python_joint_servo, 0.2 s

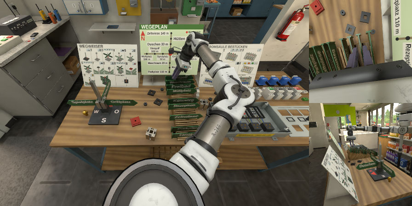R joints 50 93 -85 62 -71 92 -79, 853 -133 1001, -1 34 -94, 100 5 0, 15. Torso joints 676. Base. Camera 247 -1 1463, 65 -1 -76, -2 -100 0
arm.servo_j([0.867, 1.618, -1.483, 1.084, -1.233, 1.606, -1.380])
arm.gripper.move(0.015)
torso.move(0.676)
base.move(0.000, 0.000, 0.000)

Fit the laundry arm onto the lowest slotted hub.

arm.servo_j([0.873, 1.586, -1.498, 1.093, -1.247, 1.576, -1.382])
